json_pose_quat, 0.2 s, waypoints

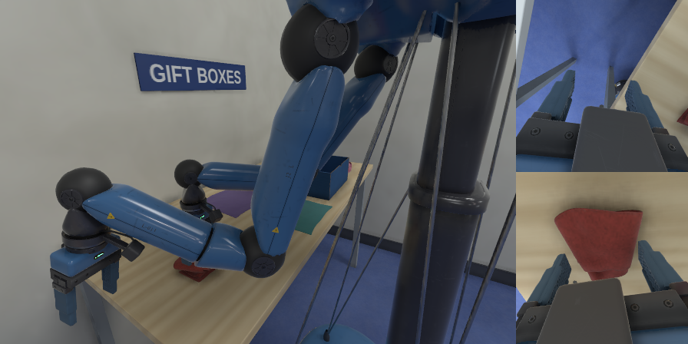R 406 230 61, 0 0 -100, 13 -99 0, 94. L 402 497 113, 14 14 -98, 28 -96 -10, 70. Base. Camera -75 598 471, 56 -77 -31, -82 -58 -4
{"right": {"position": [0.406, 0.230, 0.061], "rotation": [0.002, -0.998, -0.063, 0.000], "gripper": 0.094}, "left": {"position": [0.402, 0.497, 0.113], "rotation": [0.060, -0.986, -0.136, -0.077], "gripper": 0.070}, "base": [0.000, 0.000, 0.000]}

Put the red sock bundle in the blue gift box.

{"right": {"position": [0.407, 0.229, 0.023], "rotation": [0.001, -0.999, -0.053, 0.001]}, "left": {"position": [0.403, 0.497, 0.113]}}
